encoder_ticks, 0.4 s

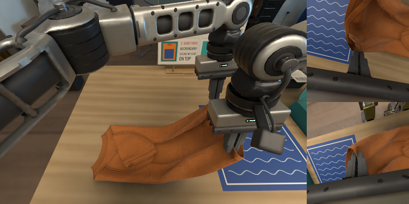R joints 111 48 -106 139 -69 88 -92, 236 -174 1001, -21 -13 -97, 0 99 -14, 3. L joints 92 -16 -88 58 105 -88 -106, 386 -178 1002, -20 -13 -97, 0 99 -14, 2. Torso joints 428. Base. Head 0 50. Camera 117 -1 1296, 64 0 -77, 0 -100 0
3310,2589,844,3629,1263,3045,1003,3,3098,1867,1045,2708,3239,1047,836,2,428,0,0,2048,2049,2617

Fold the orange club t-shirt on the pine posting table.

3323,2491,870,3591,1310,3019,1049,0,3119,1955,1040,2820,3261,1047,862,0,427,0,0,2048,2049,2619
